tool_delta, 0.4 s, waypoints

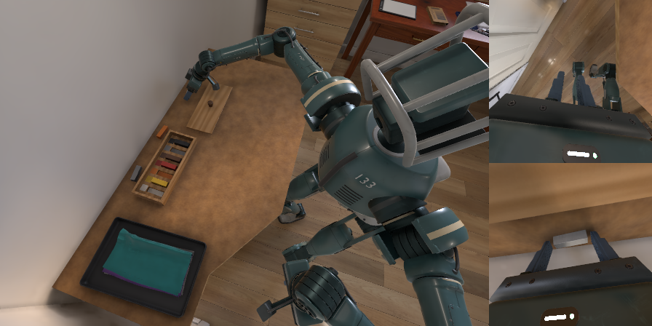R -218 788 801, -49 87 10, -20 0 -98, 74. L 140 627 -3, 0 100 0, -16 0 99, 24. Base. Camera 808, 4 88 48, 100 -5 0

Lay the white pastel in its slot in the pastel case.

R500500500500500499494 B500500500
